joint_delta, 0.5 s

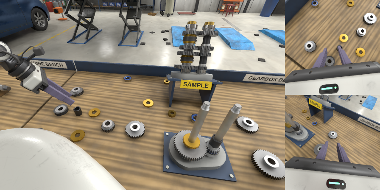R joints 82 56 -75 90 -71 57 -32, 591 -178 146, 36 63 -68, 87 -50 0, 37. L joints 114 129 -99 107 -81 83 -35, 267 574 69, 44 -19 -88, -27 -96 8, 47. Torso joints 317. Base. Head 40 40. Camera 135 55 456, 58 49 -64, 65 -76 0

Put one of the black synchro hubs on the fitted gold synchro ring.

R501500500500500501501500 L470545495471483476391500 B500500500
